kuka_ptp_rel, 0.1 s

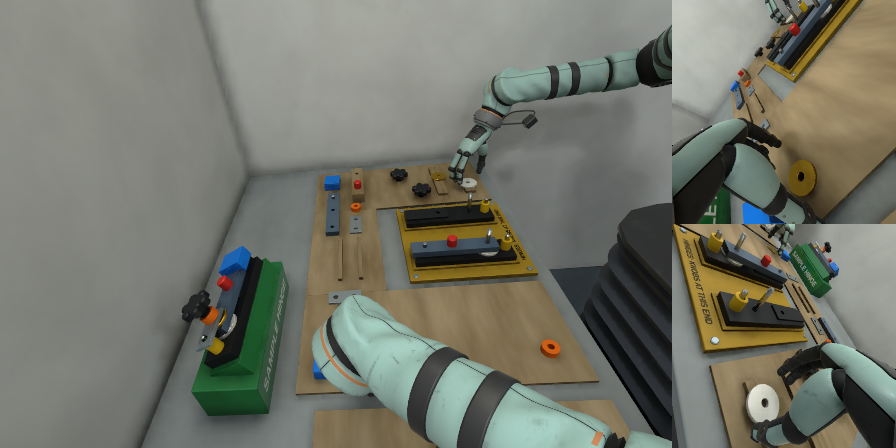R joints -31 52 22 111 100 -66 -25, 273 -466 36, 0 0 -100, 87 50 0, 55, tips 13 5 104, 20 73 105, 5 73 106. L joints 64 21 -61 55 111 -64 -43, 539 -1 24, 5 0 -100, 0 100 0, 60, tips 13 10 103, 13 -89 104, 5 -37 62. Torso joints 285. Base. Camera 528 300 501, 8 -79 -60, -99 -2 -11

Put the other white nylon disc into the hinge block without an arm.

R: PTP_REL {A1 0.41, A2 -0.44, A3 -0.58, A4 -0.66, A5 -0.39, A6 0.27, A7 -0.66}
R: GRIP(56.1)
L: GRIP(60.4)
